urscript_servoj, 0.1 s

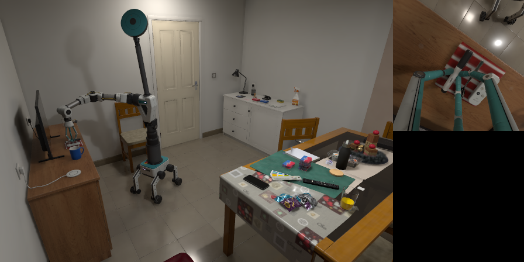R joints 112 52 -121 61 -73 78 118, 664 -428 832, 0 0 -100, 40 92 0, 9, tips 0 -21 199, 5 3 199, -6 3 199. Torso joints 254. Base. Camera 1751 1639 1718, -79 -48 -37, -51 86 -1
servoj([1.9523, 0.9039, -2.1048, 1.0598, -1.2732, 1.3588, 2.0633])
rq_move(242)
set_thumb([0.000, -0.021, 0.199])
set_index([0.005, 0.003, 0.199])
set_middle([-0.006, 0.003, 0.199])
set_torso([0.254])
set_base([0.000, 0.000, 0.0000])

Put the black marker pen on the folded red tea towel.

servoj([1.9502, 0.9045, -2.1049, 1.0589, -1.2729, 1.3569, 2.0617])
rq_move(255)
set_thumb([0.000, -0.013, 0.197])
set_index([0.001, -0.003, 0.197])
set_middle([-0.004, -0.002, 0.198])
set_base([0.000, 0.000, -0.0003])
